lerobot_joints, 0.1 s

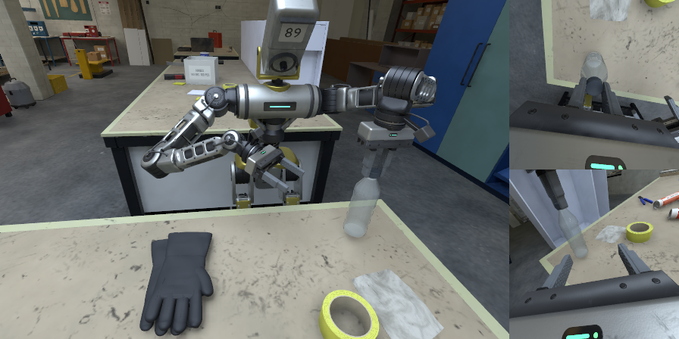R joints 37 46 -47 140 28 -48 -145, 416 -30 163, 66 70 -26, 73 -69 0, 84. L joints 110 32 -91 83 -74 102 -129, 483 152 220, 0 0 -100, -2 -100 0, 28. Torso joints 419. Camera 952 -222 523, -85 14 -51, 14 99 3
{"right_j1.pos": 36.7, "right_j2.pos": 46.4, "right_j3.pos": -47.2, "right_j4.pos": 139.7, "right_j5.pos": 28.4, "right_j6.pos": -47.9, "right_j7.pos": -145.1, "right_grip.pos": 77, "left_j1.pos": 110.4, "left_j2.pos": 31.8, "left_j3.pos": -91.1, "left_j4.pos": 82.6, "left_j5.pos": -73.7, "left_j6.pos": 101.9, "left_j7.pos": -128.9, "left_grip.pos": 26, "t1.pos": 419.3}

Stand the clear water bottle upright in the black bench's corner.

{"right_j1.pos": 36.6, "right_j2.pos": 46.5, "right_j3.pos": -47.2, "right_j4.pos": 139.6, "right_j5.pos": 28.5, "right_j6.pos": -47.7, "right_j7.pos": -145.1, "right_grip.pos": 77, "left_j1.pos": 110.2, "left_j2.pos": 36.2, "left_j3.pos": -91.5, "left_j4.pos": 84.9, "left_j5.pos": -74.6, "left_j6.pos": 102.1, "left_j7.pos": -128.2, "left_grip.pos": 17, "t1.pos": 419.3}
